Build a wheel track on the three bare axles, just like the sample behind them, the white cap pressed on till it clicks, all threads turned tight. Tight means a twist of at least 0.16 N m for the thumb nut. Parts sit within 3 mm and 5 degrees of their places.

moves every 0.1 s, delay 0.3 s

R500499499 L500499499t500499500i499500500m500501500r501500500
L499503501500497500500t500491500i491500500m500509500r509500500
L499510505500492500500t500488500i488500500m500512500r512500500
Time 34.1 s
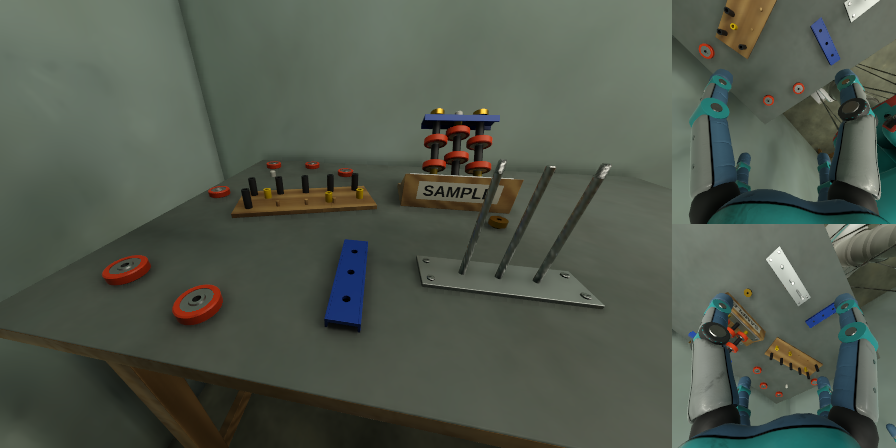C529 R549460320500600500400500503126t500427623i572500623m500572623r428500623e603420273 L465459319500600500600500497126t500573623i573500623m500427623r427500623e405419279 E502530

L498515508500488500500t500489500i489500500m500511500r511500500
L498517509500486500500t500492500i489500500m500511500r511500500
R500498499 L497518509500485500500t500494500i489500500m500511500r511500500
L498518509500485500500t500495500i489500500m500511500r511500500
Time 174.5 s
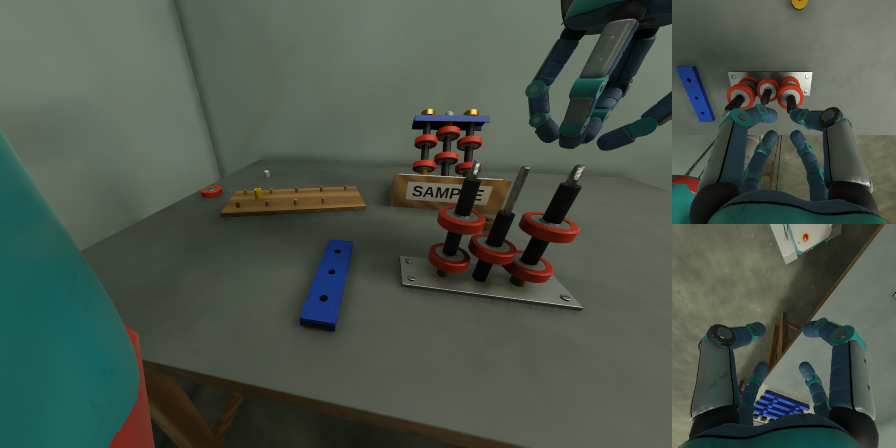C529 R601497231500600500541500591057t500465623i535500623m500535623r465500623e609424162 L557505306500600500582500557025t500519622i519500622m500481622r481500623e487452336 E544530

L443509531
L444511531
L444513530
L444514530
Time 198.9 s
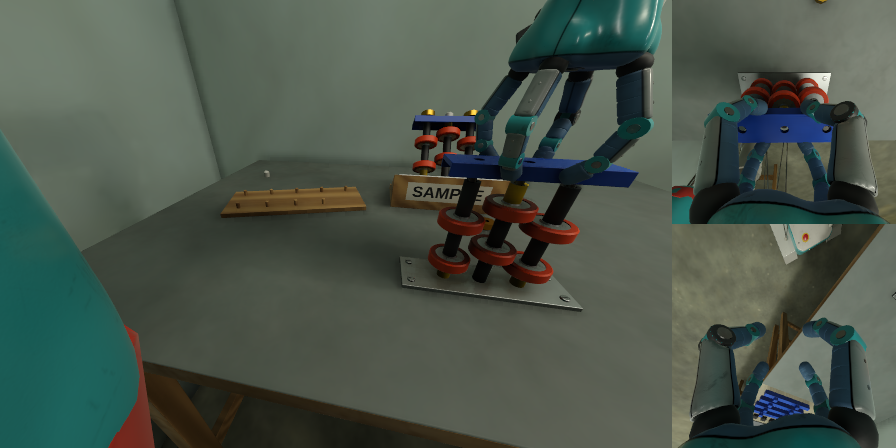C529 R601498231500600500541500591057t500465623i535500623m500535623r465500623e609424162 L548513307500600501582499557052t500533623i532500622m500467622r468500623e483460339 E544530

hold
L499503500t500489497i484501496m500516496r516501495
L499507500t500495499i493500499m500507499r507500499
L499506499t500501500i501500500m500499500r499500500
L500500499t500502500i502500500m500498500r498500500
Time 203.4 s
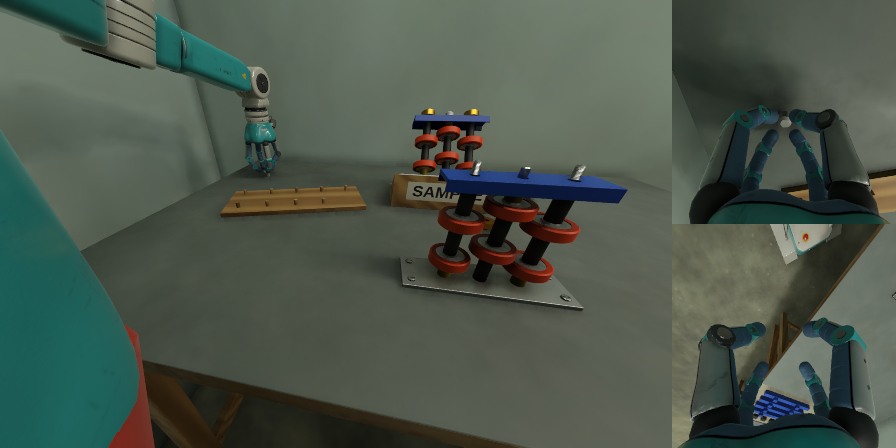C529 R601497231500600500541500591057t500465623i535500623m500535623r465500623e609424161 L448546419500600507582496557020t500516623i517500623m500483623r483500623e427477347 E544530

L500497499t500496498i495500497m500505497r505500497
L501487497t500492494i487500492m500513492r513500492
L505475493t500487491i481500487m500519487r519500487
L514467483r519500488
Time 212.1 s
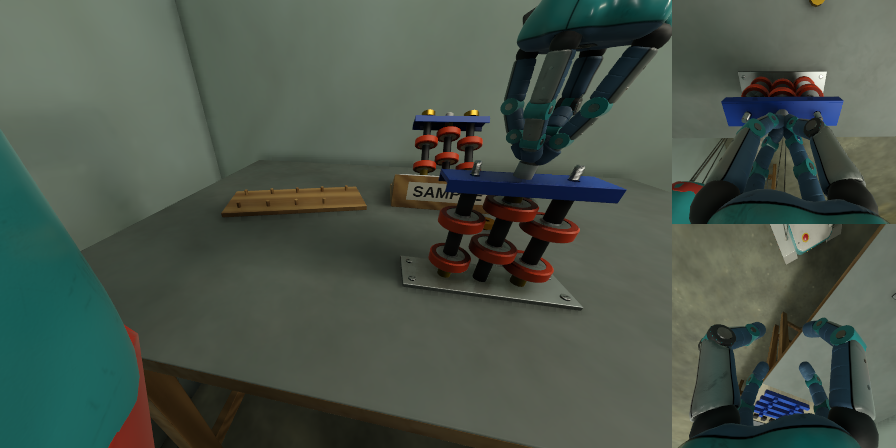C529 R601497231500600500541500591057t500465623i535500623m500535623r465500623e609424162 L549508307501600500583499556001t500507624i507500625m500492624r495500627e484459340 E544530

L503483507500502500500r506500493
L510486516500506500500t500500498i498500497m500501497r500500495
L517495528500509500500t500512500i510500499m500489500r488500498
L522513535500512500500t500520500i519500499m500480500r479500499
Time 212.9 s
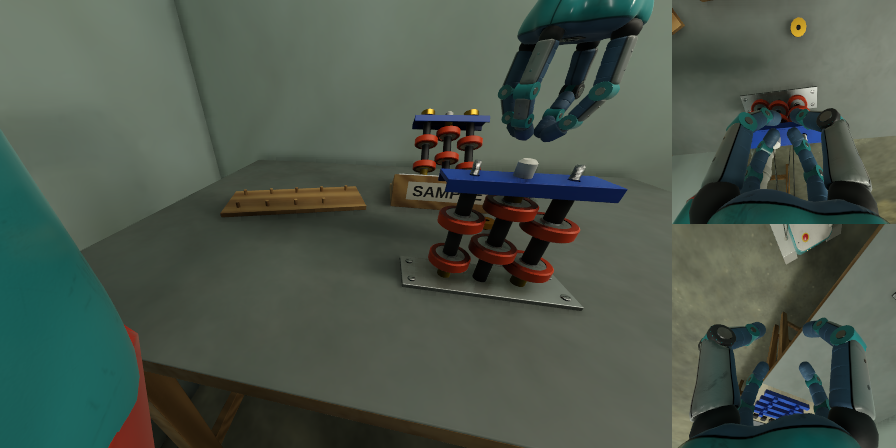C529 R601497231500600500541500591057t500465623i535500623m500535623r465500623e609424161 L555506318500600500589500546021t500518623i514500623m500484623r486500624e486458338 E544530

L516542527501514499500i501500500
L513534521501512499500
L510525516500509500500t500499500
L505513509500505500500m500501500r501500500
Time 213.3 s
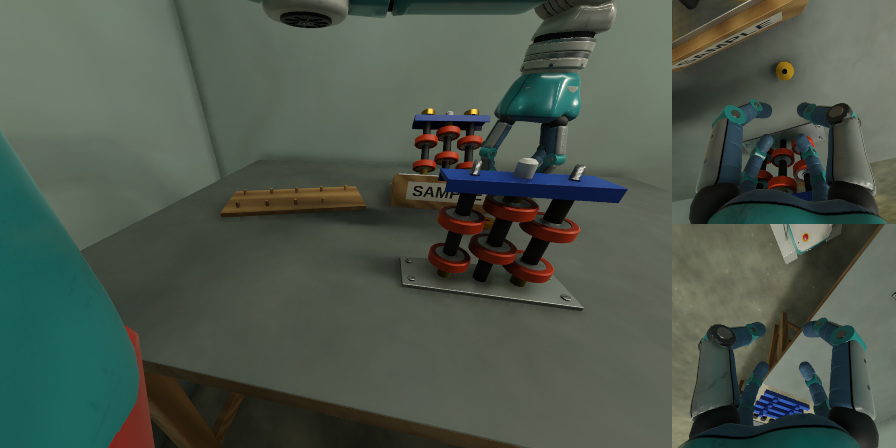C529 R601497231500600500541500591057t500465623i535500623m500535623r465500623e609424161 L565526335499600500598501522042t500528623i527500623m500472623r473500624e492469334 E544530

L502504503t500499500
hold
hold
L500514501
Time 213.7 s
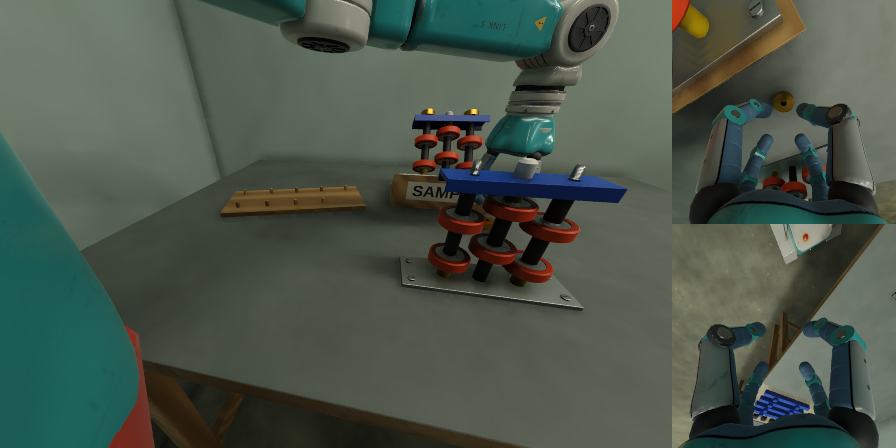C529 R601497231500600500541500591057t500465623i535500623m500535623r465500623e609424161 L569536341499600500599501511041t500527623i527500623m500473623r473500624e498475329 E544530

L501528502t500496500i495500500m500504500r505500500
L500531501t500495500r506500500
L500523500t500495500i494500500m500504500r506500500
L500512499t500495500i494500499m500505500r506500499
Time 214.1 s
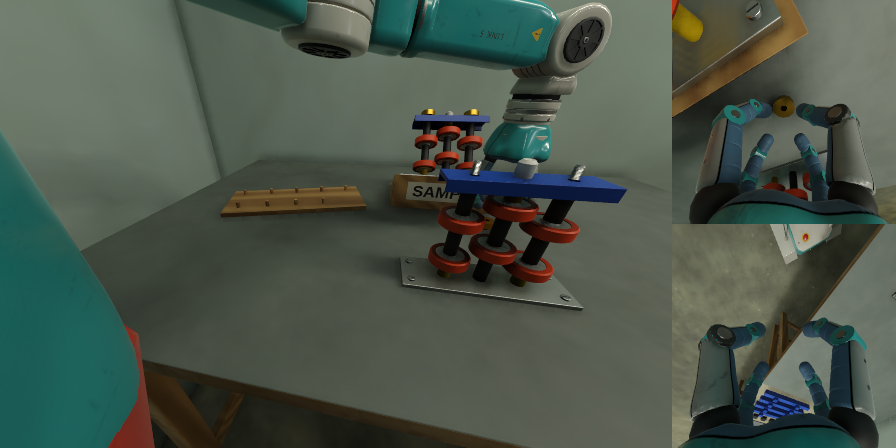C529 R601497231500600500541500591057t500465623i535500623m500535623r465500623e609424162 L569540341499600500599501511040t500527623i527500623m500473623r474500624e499476329 E544530

L499503500t500497500i497500499r506500499
Lt500501500i500500499m500505500r506500500
L499498500i501500500m500505500r501500500
L498488499t500499500i499500500m500501500r501500500
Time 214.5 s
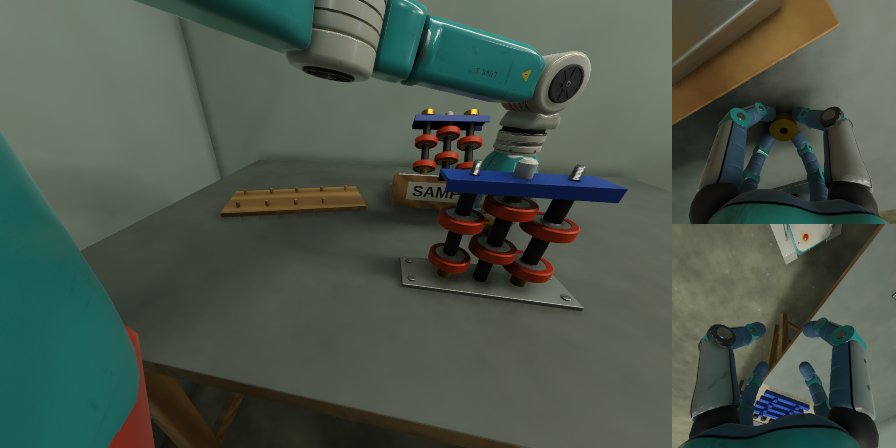C529 R601497231500600500541500591057t500465623i535500623m500535623r465500623e609424161 L570549342499600500599501511029t500521623i521500623m500478623r480500623e500482326 E544530

L497475497501498500500t500493498i491500497m500507497r508500496
L492461492501497500500t500488495i485500493m500513493r515500492
L486453486500496500500t500487494i482500491m500516491r518500490
L479449480499495500500t500490495i486500493m500514492r514500492
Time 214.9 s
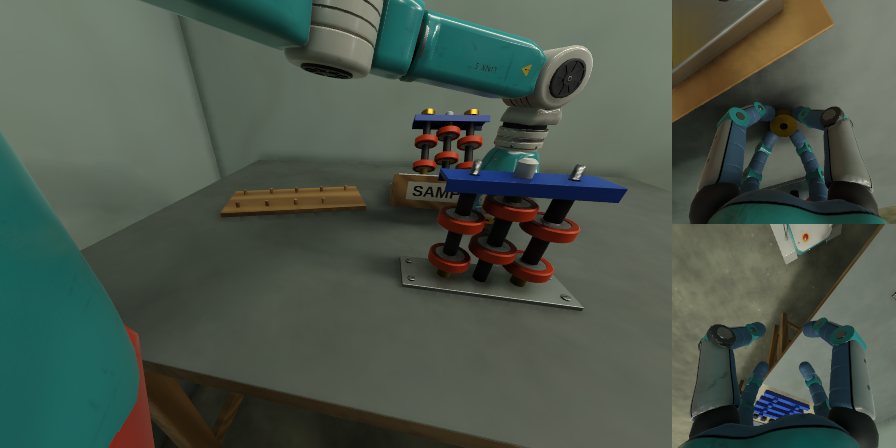C529 R601497231500600500541500591057t500465623i535500623m500535623r465500623e609424161 L569546341499600500599501512026t500521623i521500623m500482623r482500624e500481326 E544530

L480458480500495500500t500503504i505500506m500495505r495500506
L489478489t500504505
Lt500502504i504500505m500497504r496500505
L500499500t500497501i498500501m500502501r502500501
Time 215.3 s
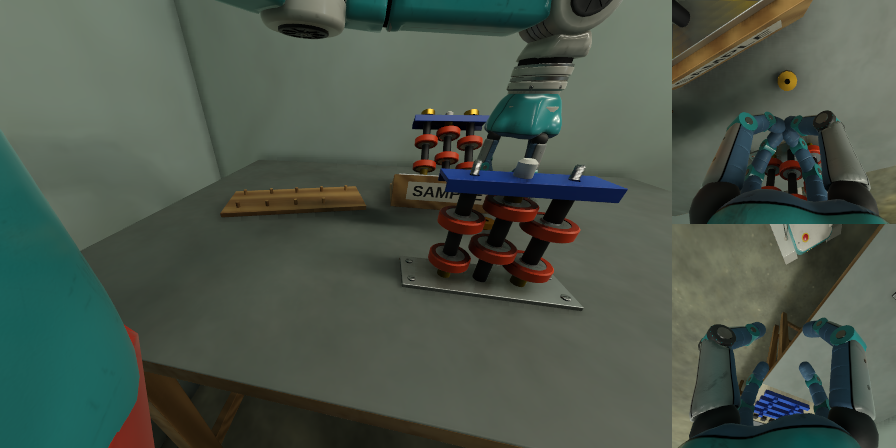C529 R601497231500600500541500591057t500465623i535500623m500535623r465500623e609424161 L563527335500600500598500518003t500509619i507500617m500492618r495500617e492471334 E544530

Lt500495500i495500500r505500500
Lt500494500i495500500m500504500r505500500
Lt500495500i495500500m500504500r505500500
L500500500t500503500i504500500m500497501r495500500
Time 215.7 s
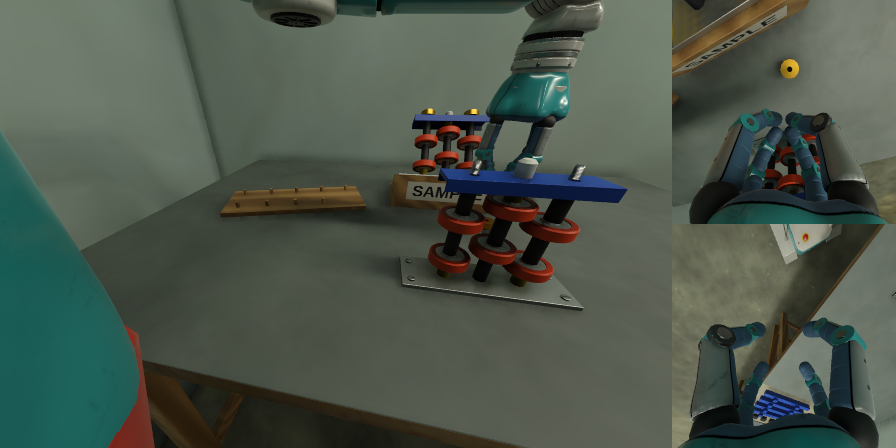C529 R601497231500600500541500591057t500465623i535500623m500535623r465500623e609424161 L562524334500600501598500519009t500511623i511500623m500489623r491500623e489468336 E544530

L504506504500502500500t500514499i513500499m500488500r486500499
L508514507500504500500t500518499i518500500m500483500r481500499
L510519510500506500500i515500500
L511520511500506499500
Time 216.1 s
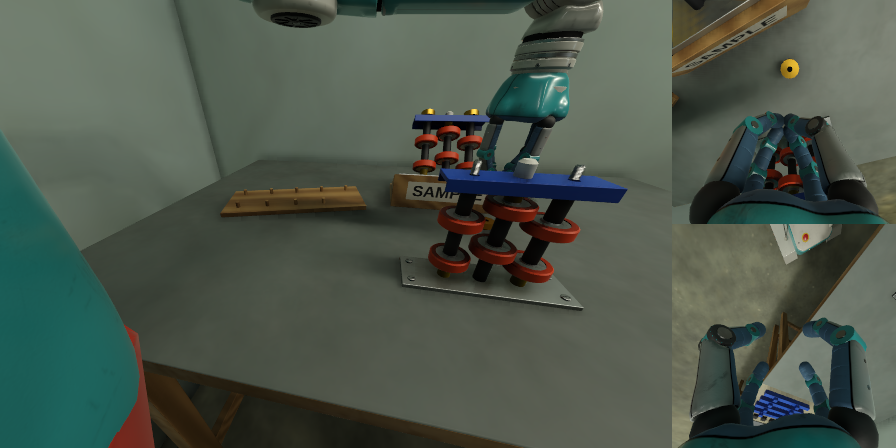C529 R601497231500600500541500591057t500465623i535500623m500535623r465500623e609424161 L562524334500600500598500519007t500510624i510500623m500489624r491500624e489468336 E544530

L510517510500505499500
L508513507500504500500
L504507504500503500500
hold
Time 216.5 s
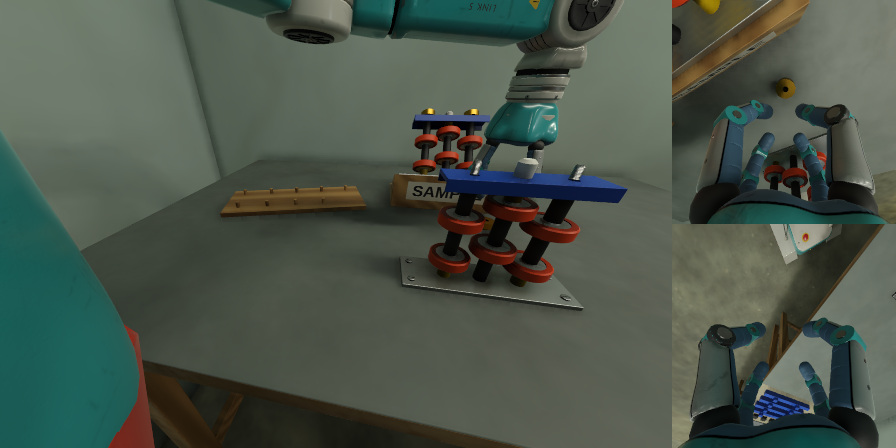C529 R601497231500600500541500591057t500465623i535500623m500535623r465500623e609424161 L566533338500600500599500511038t500526623i526500623m500474624r474500623e494473333 E544530

hold
hold
L502508501
L504517504
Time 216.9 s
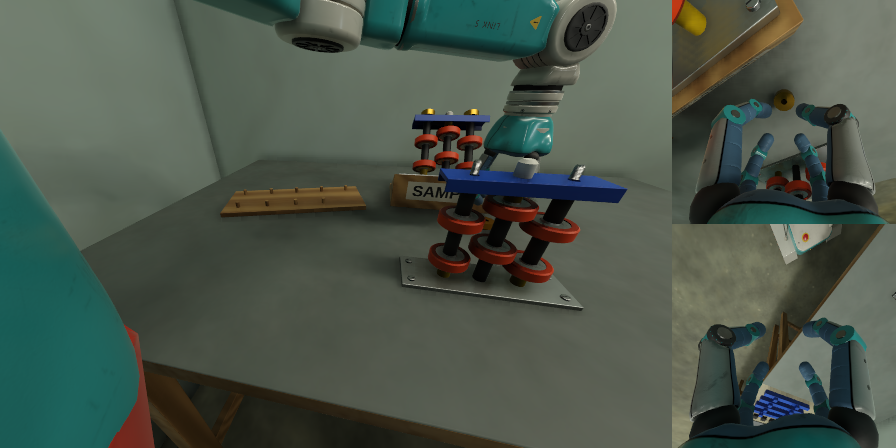C529 R601497231500600500541500591057t500465623i535500623m500535623r465500623e609424161 L568536340500600500600500508040t500527623i527500623m500473624r473500623e497475330 E544530

L503523503
L502523502t500496500i496500500m500505500r505500500
L500519500t500495500i495500500m500506500
L500513500t500495500i495500500m500506500r505500500
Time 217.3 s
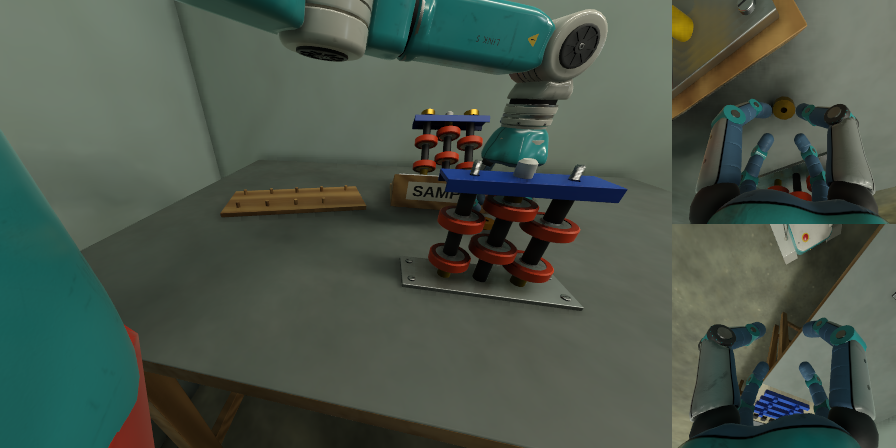C529 R601497231500600500541500591057t500465623i535500623m500535623r465500623e609424161 L569541341500600500600500508040t500527623i527500623m500473624r473500623e498477329 E544530

L500506499t500495500i495500500m500506500r506500500
Lt500495500i495500500m500506500r505500500
Lt500495500i495500500m500506500r506500500
Lt500500499i499500500m500501500r506500500
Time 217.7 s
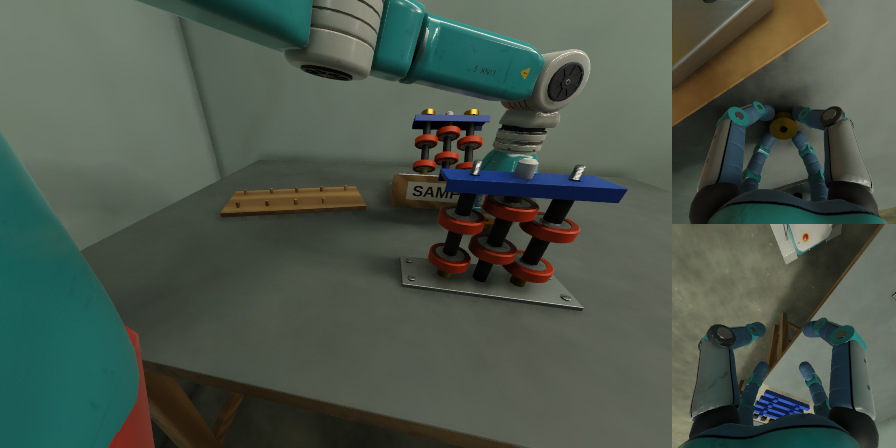C529 R601497231500600500541500591057t500465623i535500623m500535623r465500623e609424161 L570549342500600500600500508029t500521623i522500623m500479624r478500623e500482326 E544530

Lt500496498i495500498m500507497r505500498
L499498500t500491496i487500494m500514493r512500494
L498488499t500486494i480500490m500521489r518500490
L497474497t500485493i479500489m500522488r519500489
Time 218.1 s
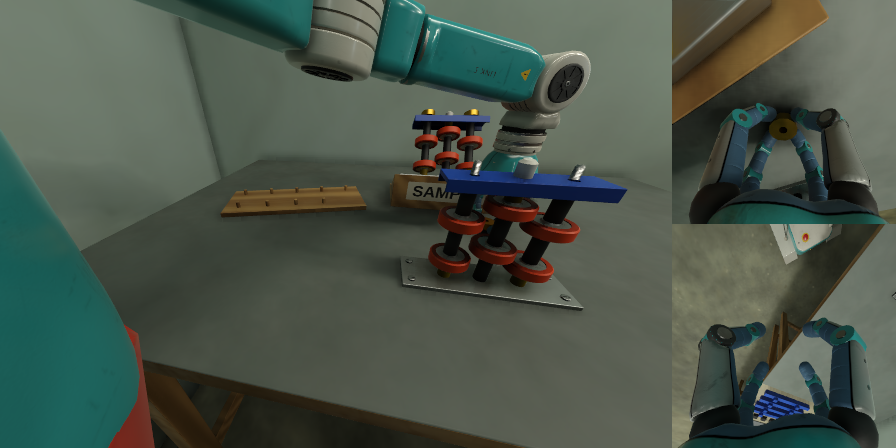C529 R601497231500600500541500591057t500465623i535500623m500535623r465500623e609424162 L570548342500600500600500508025t500519624i520500624m500481624r482500624e500482326 E544530

L492461492m500521489
L486453486
L480449480
L475448475
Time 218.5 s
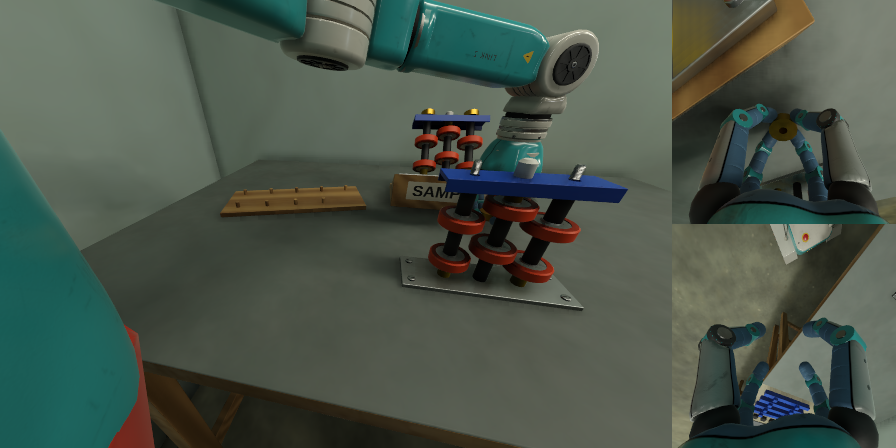C529 R601497231500600500541500591057t500465623i535500623m500535623r465500623e609424161 L569542341500600500600500508022t500518623i519500623m500482623r483500623e498479328 E544530

L472450472
L470452470
L468455468
L466460466
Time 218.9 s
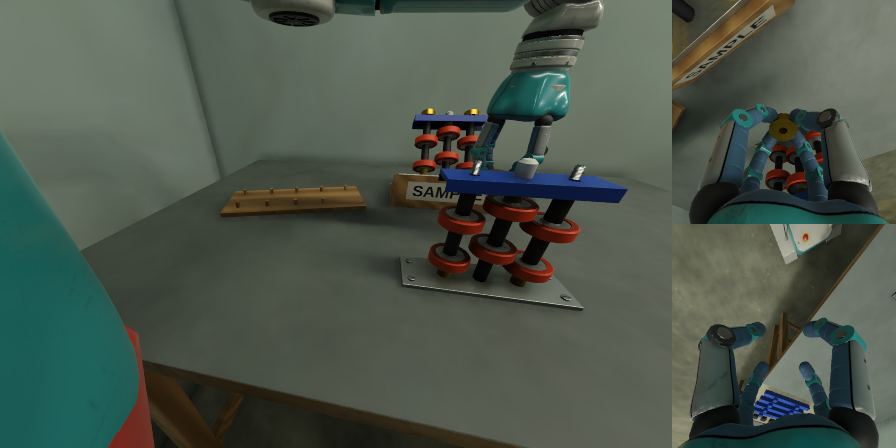C529 R601497231500600500541500591057t500465623i535500623m500535623r465500623e609424161 L560521332500600500600500508022t500518623i519500623m500482623r483500623e489468337 E544530

L466473466
L468487468
L476501475
L485510484
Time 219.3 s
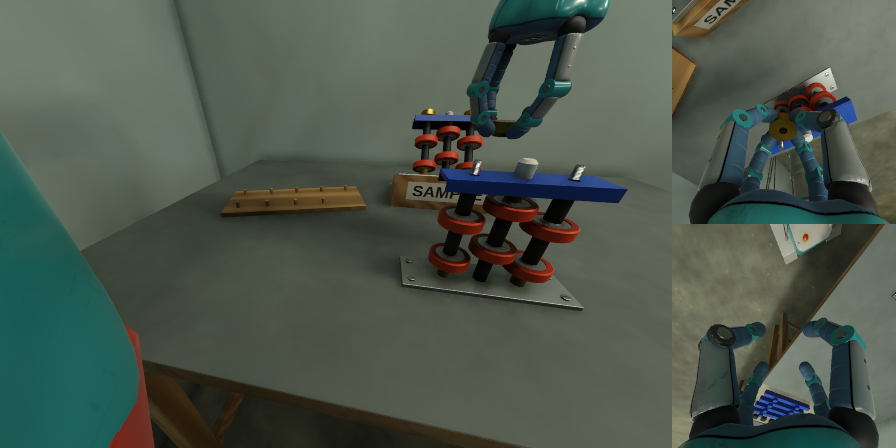C529 R601497231500600500541500591057t500465623i535500623m500535623r465500623e609424161 L546504318501600501600499508022t500518623i519500623m500482623r483500623e479458341 E544530

L493512493
L497509497
L499504499
hold
